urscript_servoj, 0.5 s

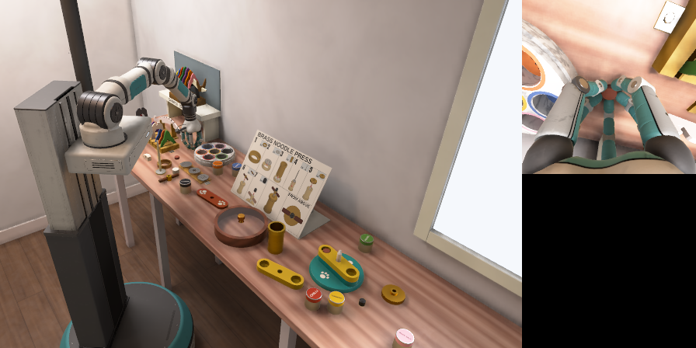R joints -76 79 53 -4 49 -15, 238 658 17, 5 -3 -100, -6 100 -3, 22, tips 0 -18 147, 18 -6 147, 11 16 147, -11 15 148, -19 -6 147. Torso joints 860. Base. Camera 593 -1222 1004, 0 85 -52, 100 2 4
servoj([-1.3255, 1.3708, 0.9233, -0.0684, 0.8637, -0.2567])
rq_move(220)
set_thumb([0.000, -0.018, 0.147])
set_index([0.018, -0.006, 0.147])
set_middle([0.011, 0.016, 0.147])
set_ring([-0.011, 0.015, 0.148])
set_little([-0.019, -0.006, 0.147])
set_torso([0.860])
set_base([0.000, 0.000, 0.0000])

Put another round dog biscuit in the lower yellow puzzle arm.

servoj([-1.3326, 1.2862, 1.0442, -0.1010, 0.7911, -0.1194])
rq_move(227)
set_thumb([0.000, -0.016, 0.146])
set_index([0.016, -0.005, 0.146])
set_middle([0.010, 0.015, 0.146])
set_ring([-0.009, 0.013, 0.146])
set_little([-0.018, -0.006, 0.146])
